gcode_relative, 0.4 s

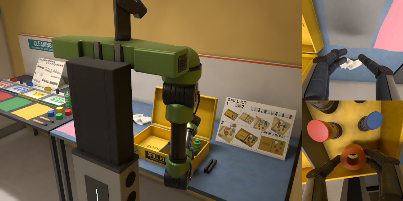R 389 -66 902, 0 0 -100, -9 -100 0, 50, tips 0 -33 145, 12 33 146, -12 34 147. L 480 444 1042, 18 0 -98, 0 100 0, 26, tips 0 22 146, 12 -21 147, -12 -21 147. Base. Camera -759 -637 1736, 78 51 -38, 54 -84 -1

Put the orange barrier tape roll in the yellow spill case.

T1 G91 G1 X2.1 Y0.0 Z-8.6 A0.0 B0.0 C0.0 S34.8
T2 G91 G1 X0.0 Y0.0 Z0.0 A0.0 B0.0 C0.0 S26.6
